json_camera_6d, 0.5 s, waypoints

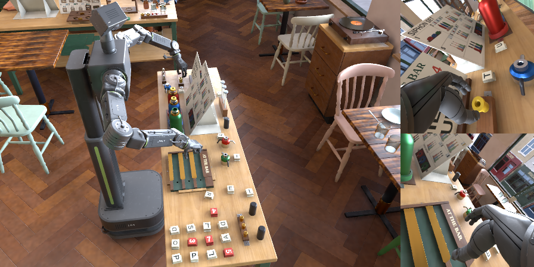R -40 103 1638, 1 75 67, 80 -41 44, 62, tips 13 2 105, 20 77 105, 5 77 105, -8 34 55, -18 33 50. L -137 -419 2327, 0 75 66, -67 -49 55, 42, tips 12 -12 104, 20 -66 106, 5 -67 105, -8 -34 55, -18 -33 50. Base. Camera 1312, -1 -75 -66
{"right": {"position": [-0.040, 0.103, 1.638], "rotation": [-0.602, -0.529, 0.598, 0.798, -0.406, 0.444], "gripper": 0.062, "thumb": [0.013, 0.002, 0.105], "index": [0.020, 0.077, 0.105], "middle": [0.005, 0.077, 0.105], "ring": [-0.008, 0.034, 0.055], "little": [-0.018, 0.033, 0.050]}, "left": {"position": [-0.137, -0.419, 2.327], "rotation": [-0.738, 0.450, -0.503, -0.675, -0.489, 0.553], "gripper": 0.042, "thumb": [0.012, -0.012, 0.104], "index": [0.020, -0.066, 0.106], "middle": [0.005, -0.067, 0.105], "ring": [-0.008, -0.034, 0.055], "little": [-0.018, -0.033, 0.050]}, "base": [0.000, 0.000, 0.000]}

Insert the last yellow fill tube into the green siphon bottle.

{"right": {"position": [-0.040, 0.103, 1.638], "rotation": [-0.602, -0.529, 0.598, 0.798, -0.406, 0.445], "gripper": 0.063, "thumb": [0.013, 0.002, 0.105], "index": [0.020, 0.077, 0.105], "middle": [0.005, 0.077, 0.105], "ring": [-0.008, 0.034, 0.054], "little": [-0.018, 0.033, 0.050]}, "left": {"position": [-0.139, -0.402, 2.343], "rotation": [-0.739, 0.450, -0.502, -0.674, -0.481, 0.560], "gripper": 0.042, "thumb": [0.012, -0.012, 0.104], "index": [0.020, -0.067, 0.105], "middle": [0.005, -0.067, 0.105], "ring": [-0.008, -0.034, 0.055], "little": [-0.018, -0.033, 0.049]}, "base": [0.000, 0.000, 0.000]}
